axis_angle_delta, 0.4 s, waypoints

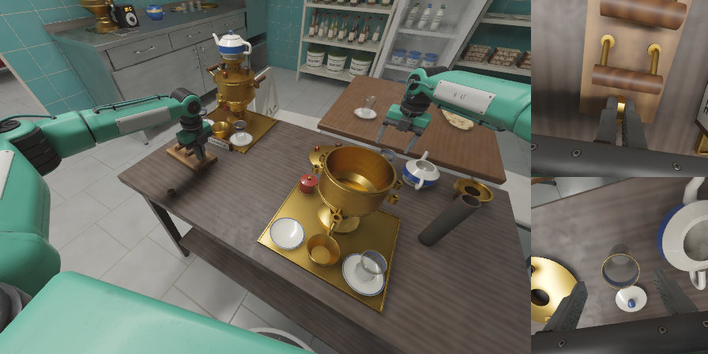R 798 -238 841, 1 1 -100, -34 -94 -1, 80. L 649 409 767, 0 0 -100, 92 -39 0, 7. Base. Head 15 46. Camera 134 22 1278, 67 18 -72, 26 -96 0

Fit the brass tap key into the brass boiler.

right position: 0.0 0.0 0.0
left position: 0.0 0.0 1.7; rotation: 0.67 -0.68 0.30 0.1; gripper: 0.0
base: 0.0 0.0 0.0
